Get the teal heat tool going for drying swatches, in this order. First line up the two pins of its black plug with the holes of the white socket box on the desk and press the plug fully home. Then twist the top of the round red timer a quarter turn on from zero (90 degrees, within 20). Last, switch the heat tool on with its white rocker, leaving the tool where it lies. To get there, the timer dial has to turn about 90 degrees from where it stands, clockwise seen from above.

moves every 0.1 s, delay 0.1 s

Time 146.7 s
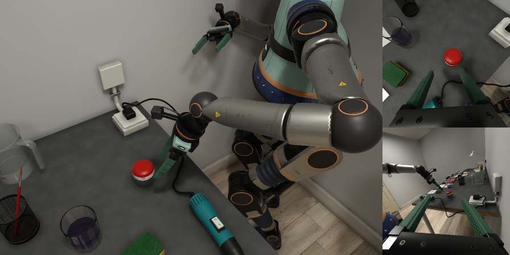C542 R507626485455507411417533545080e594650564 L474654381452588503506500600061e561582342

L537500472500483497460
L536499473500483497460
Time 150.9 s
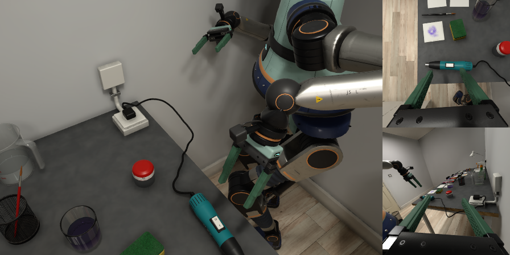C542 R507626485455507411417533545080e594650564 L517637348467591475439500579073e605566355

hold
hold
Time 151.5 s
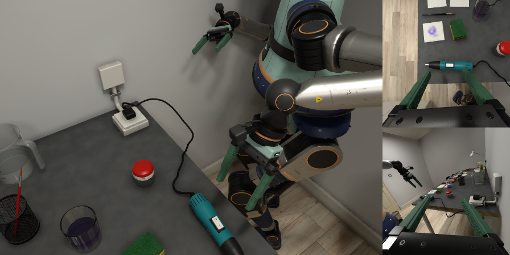C542 R507626485455507411417533545080e594650564 L517637348468591475439500579080e605566355

hold
hold
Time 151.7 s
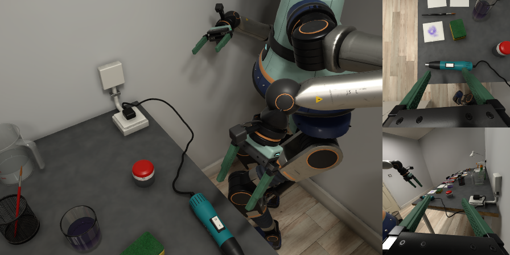C542 R507626485455507411417533545080e594650564 L517637348468591475439500579080e605566355

done
